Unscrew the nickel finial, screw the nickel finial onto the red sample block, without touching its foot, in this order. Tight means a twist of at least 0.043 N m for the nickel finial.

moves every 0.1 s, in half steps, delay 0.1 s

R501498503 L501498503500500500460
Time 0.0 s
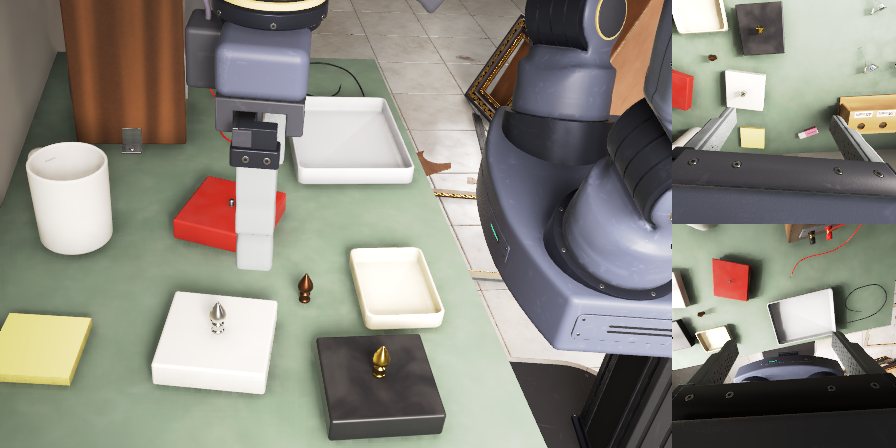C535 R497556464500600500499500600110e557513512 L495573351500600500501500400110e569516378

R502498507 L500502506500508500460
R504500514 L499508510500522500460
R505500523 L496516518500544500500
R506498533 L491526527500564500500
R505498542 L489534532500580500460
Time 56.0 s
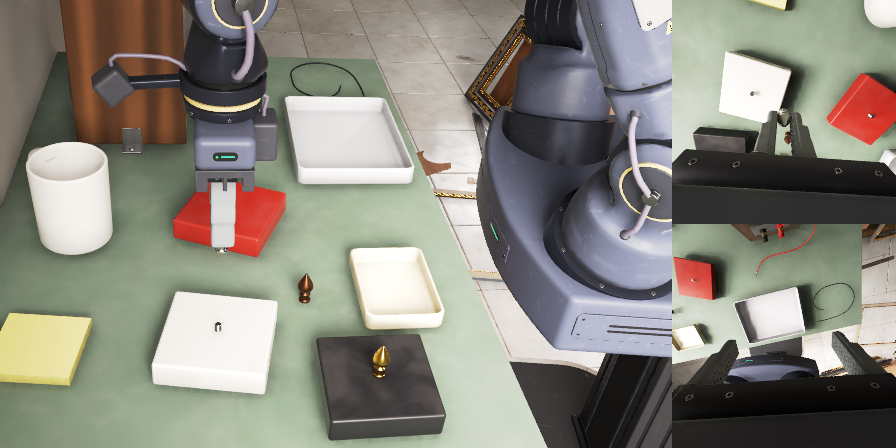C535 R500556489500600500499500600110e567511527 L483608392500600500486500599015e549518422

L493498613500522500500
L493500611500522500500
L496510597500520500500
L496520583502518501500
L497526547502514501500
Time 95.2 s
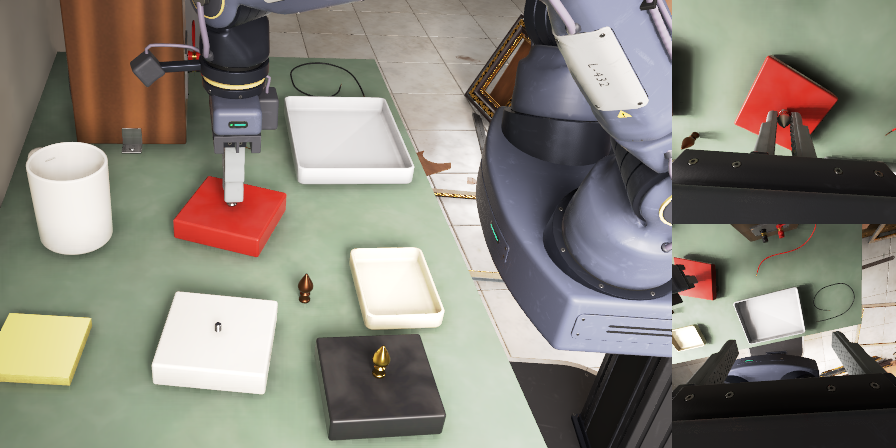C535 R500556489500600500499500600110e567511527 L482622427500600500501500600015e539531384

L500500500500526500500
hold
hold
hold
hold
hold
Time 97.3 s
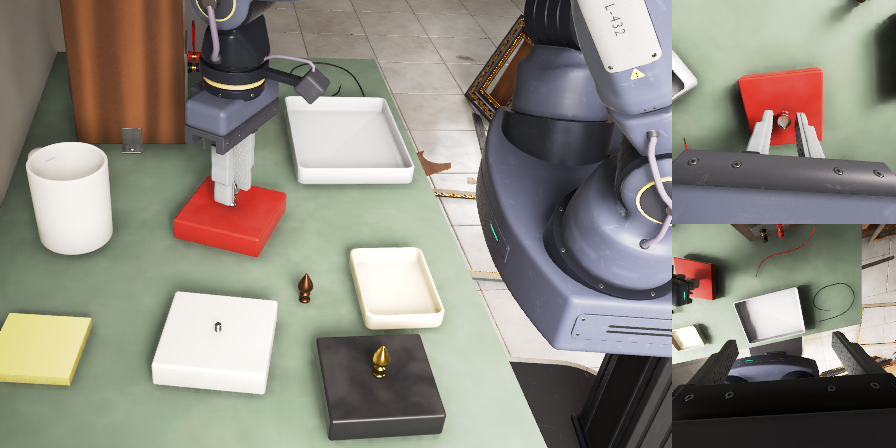C535 R500556489500600500499500600110e567511526 L482622427500600500467500405026e544522402

L502498501500378500500
L502498501500378500500
L502500501500376500500
L503500499500376500500
L503500499500376500500e505498548
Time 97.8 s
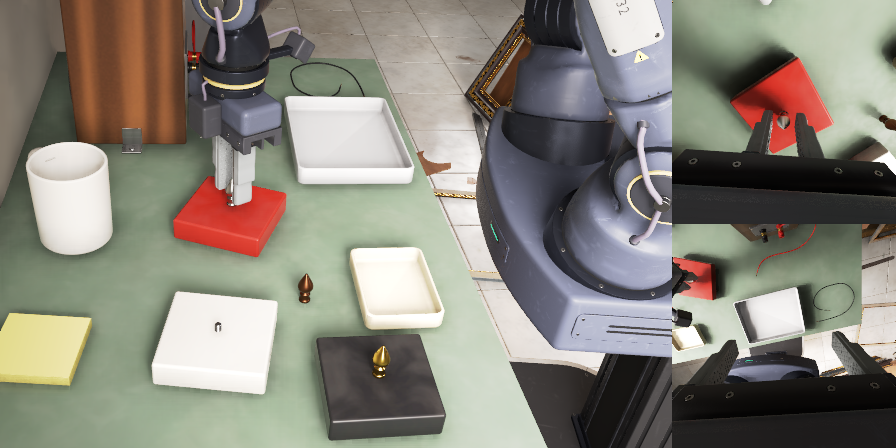C535 R500556489500600500499500600110e567511526 L482622427500600500571500430026e546520411

L500498500500378500500
L500498500500378500500
L503498499500378500500
L503498499500376500500
L502498501499380502500
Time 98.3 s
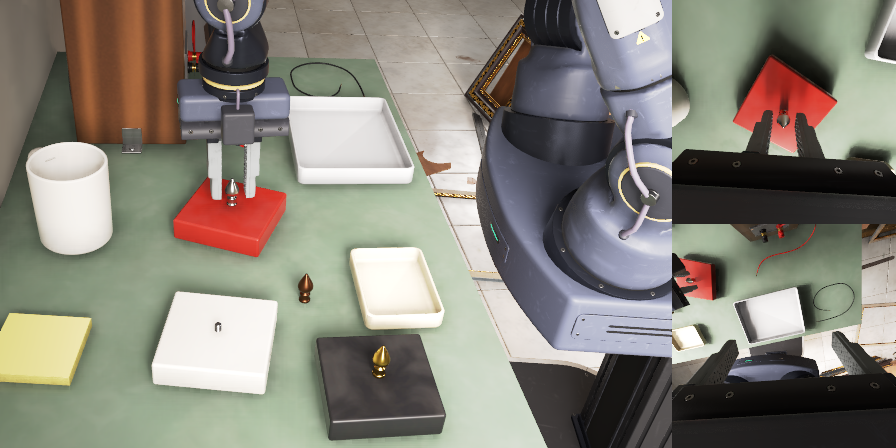C535 R500556489500600500499500600110e567511526 L482622427500600501594499533026e547520423

L502500501497384501486
L502500501500424500500
hold
L501498498500496500500
L503498499500508500500
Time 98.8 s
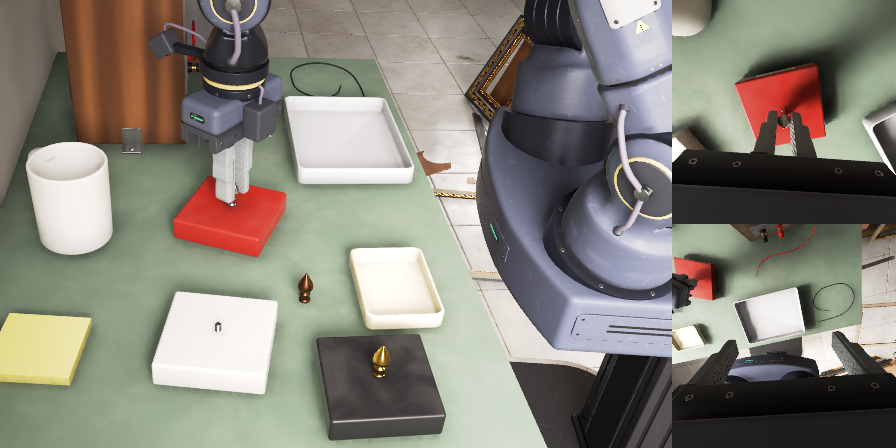C535 R500556489500600500499500600110e567511526 L482622427500600500553500585015e548521432

L504498499500550500500
L504498499500596500497
L504498499500620500497
L504498499500624500500
L504498499500624500500
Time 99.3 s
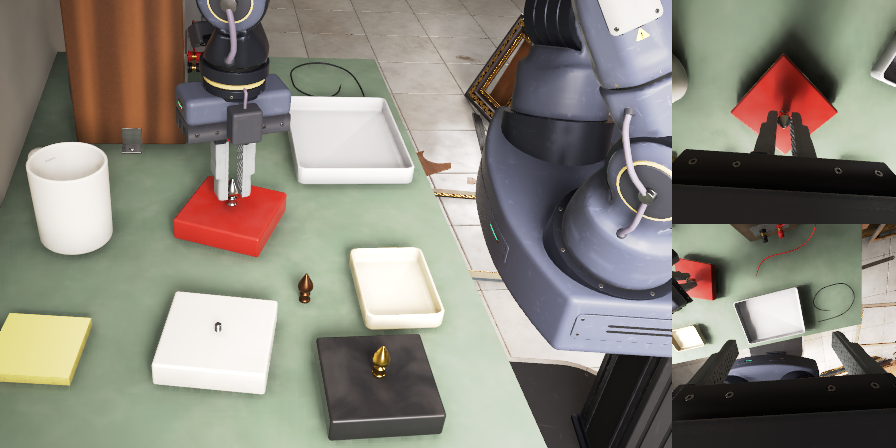C535 R499556489500600500499500600110e567511527 L482622427500600500595500532015e548520425

L504498501500626500497
L504498501499624497497
L504498499499626497500
L504500499501626498500
L504500499500624500500
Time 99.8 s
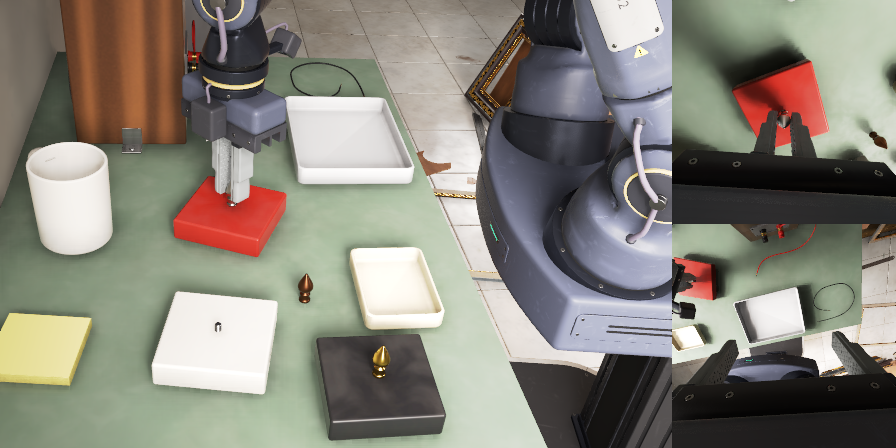C535 R500556489500600500499500600110e567511527 L482622427500600500569500428015e546520414

L504500499500624500500
L504500499501624498500
L504500499501624498500
L504500499500624500500
L504500499498624499500
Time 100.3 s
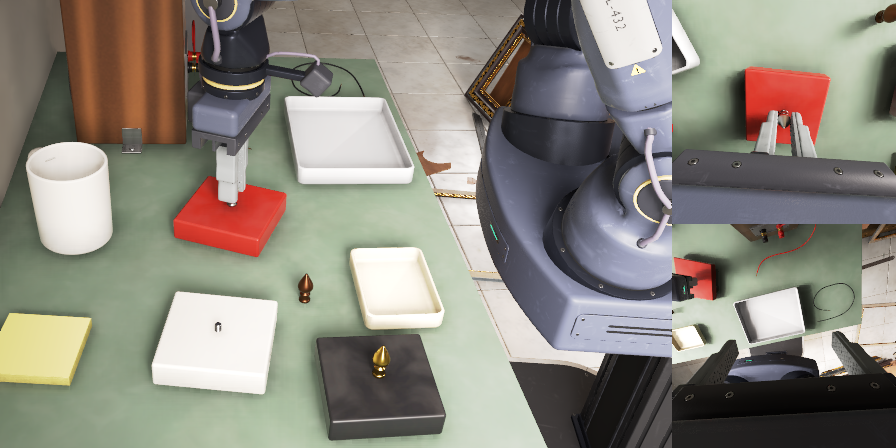C535 R500556489500600500499500600110e567511527 L482622427500600500466500406015e544522404

L504500499498626499500
L504500499499622497500
L504500499501622498500
L504500499500624500500
L504500499500626500500
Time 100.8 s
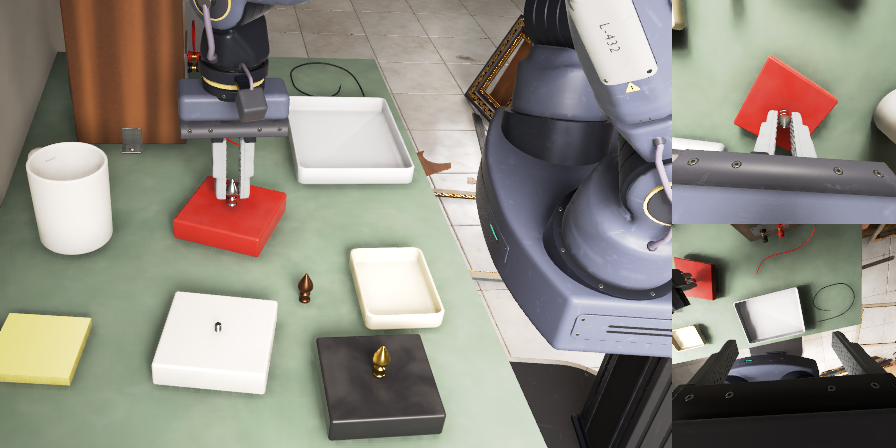C535 R500556489500600500499500600110e567511527 L482622427500600500400500491015e543524396

L503500499498622499500
L503500499498624499500
L503500499500624500500
L503500499501624498500
L503500499501622498500
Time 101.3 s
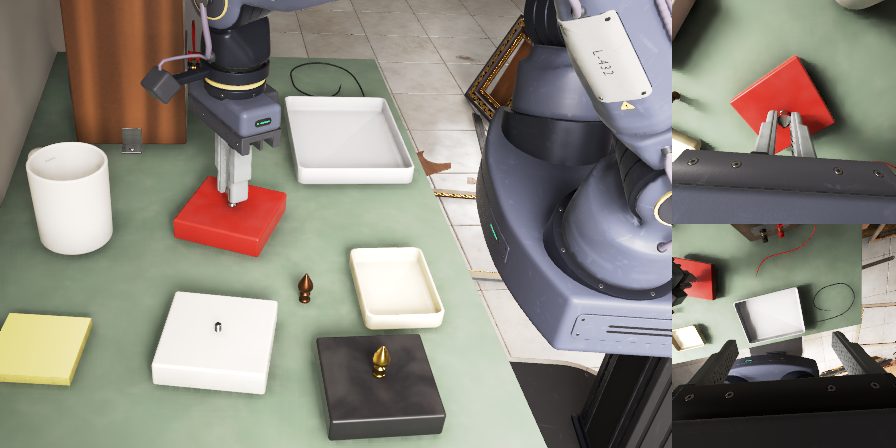C535 R500556489500600500499500600110e567511527 L482622427500600500449500586015e541528388

L503500499500614500511
L503500499500574500500
L503500499500528500500
L503500499500504500500
hold
